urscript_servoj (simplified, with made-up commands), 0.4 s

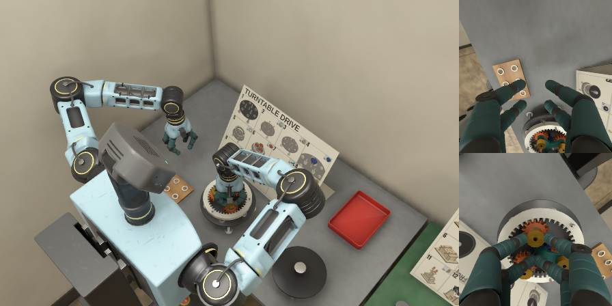R joints 105 4 -116 100 -78 63 133, 372 45 106, 0 0 -100, -72 69 0, 19, tips 18 -17 130, 19 18 131, -19 4 126, -19 -5 126. L joints 115 75 -122 123 91 -80 -149, 393 299 150, 0 0 -100, 97 -26 0, 29, tips 18 22 131, 19 -23 131, -19 -22 131, -19 22 131. Torso joints 671. Base. Camera -137 -506 1310, 42 45 -79, 69 -72 -4
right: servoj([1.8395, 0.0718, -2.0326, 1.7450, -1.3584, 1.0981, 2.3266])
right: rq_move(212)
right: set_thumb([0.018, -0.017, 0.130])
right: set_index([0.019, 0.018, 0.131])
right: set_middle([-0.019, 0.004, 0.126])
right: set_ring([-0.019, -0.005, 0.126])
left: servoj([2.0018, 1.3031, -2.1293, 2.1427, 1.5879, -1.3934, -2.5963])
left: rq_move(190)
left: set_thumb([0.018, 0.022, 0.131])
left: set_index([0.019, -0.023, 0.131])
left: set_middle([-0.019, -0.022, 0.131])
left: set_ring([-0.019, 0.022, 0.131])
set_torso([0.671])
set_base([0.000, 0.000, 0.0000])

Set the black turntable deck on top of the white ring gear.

right: servoj([1.8576, 0.0772, -2.0508, 1.7467, -1.3389, 1.0824, 2.6207])
right: rq_move(246)
right: set_thumb([0.019, 0.012, 0.115])
right: set_index([0.019, -0.025, 0.101])
right: set_middle([-0.019, -0.023, 0.105])
right: set_ring([-0.019, 0.022, 0.105])
set_base([0.000, 0.000, 0.0001])
